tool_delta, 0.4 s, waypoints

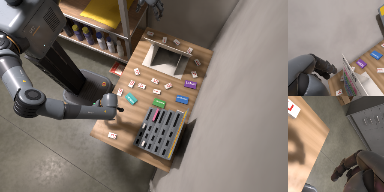R -270 1043 275, -19 83 52, -72 24 -65, 25, tips 16 18 123, 26 75 125, 6 43 75, -13 40 67. L 22 714 671, 0 100 0, -93 0 37, 96, tips 17 13 122, 29 -106 123, 6 -107 125, -18 -107 121. Base. Camera 1145, 0 95 31, 100 0 0

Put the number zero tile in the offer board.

R515482507459498456501t500500500i500500500m500500500r500500500 L500500500 B500500500
